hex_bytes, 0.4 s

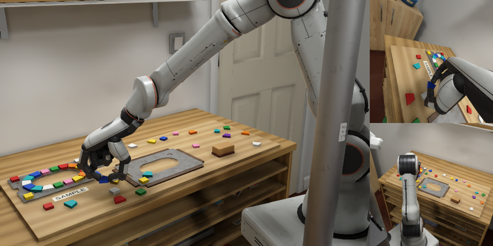R -225 504 947, 0 100 1, -99 0 16, 7, tips 24 47 154, 25 87 156, 9 64 89, -14 61 80, -31 59 72. Base. Camera 550, 0 33 94, 100 1 0

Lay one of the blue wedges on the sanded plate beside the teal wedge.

6EE763800802810537FFF800800800800800800800800800800800800800800800800800800
